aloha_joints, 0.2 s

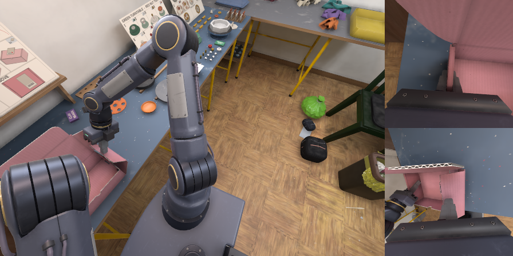R joints 41 32 43 110 -22 44 19, 435 -180 136, 5 43 -90, -12 -89 -44, 0. L joints -60 73 -53 116 -54 -23 87, 490 56 25, 50 -7 -86, -14 -99 0, 9. Torso joints 529. Base. Head -66 57. Camera 0 -65 729, 22 -50 -84, -91 -41 0
[-1.051, 1.272, -0.924, 2.017, -0.950, -0.395, 1.511, 0.08, 0.712, 0.563, 0.742, 1.920, -0.391, 0.773, 0.338, 0.00, 0.529, 0.000, 0.000, 0.000, -1.150, 0.993]

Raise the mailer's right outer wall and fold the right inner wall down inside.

[-1.075, 1.329, -0.947, 2.023, -0.864, -0.438, 1.486, 0.00, 0.714, 0.565, 0.743, 1.921, -0.390, 0.773, 0.336, 0.00, 0.528, 0.000, 0.000, 0.000, -1.150, 0.993]
